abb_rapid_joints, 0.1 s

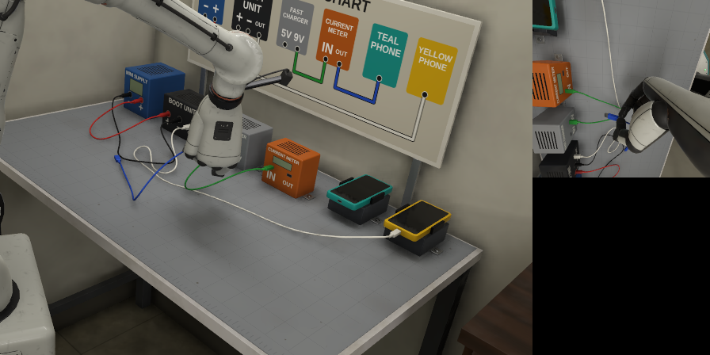R joints -12 10 109 8 67 81, 567 251 123, 14 86 -50, -13 -48 -87, 0, tips 25 56 154, 26 77 156, 10 64 89, -14 61 80, -31 59 73. Torso joints 400. Base. Camera 60 -885 674, 45 78 -44, 89 -43 14
MoveAbsJ [-11.9,9.6,108.8,8.4,67.5,80.9], vmax, fine, tool0;
g_MoveTo 0.0;
Set_thumb [24.6,56.0,154.2];
Set_index [26.2,76.9,156.3];
Set_middle [9.6,63.9,89.1];
Set_ring [-14.2,61.3,79.9];
Set_little [-31.4,59.2,72.5];
Set_torso [400.3];
Set_base [0.0,0.0,0.0];

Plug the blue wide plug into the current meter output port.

MoveAbsJ [-4.2,16.0,105.3,16.1,72.8,66.9], vmax, fine, tool0;
g_MoveTo 0.5;
Set_thumb [25.7,63.8,150.3];
Set_index [27.3,69.8,152.3];
Set_middle [9.5,64.1,89.8];
Set_ring [-14.4,61.6,79.6];
Set_little [-30.5,58.7,72.7];
Set_base [0.1,-0.1,0.0];
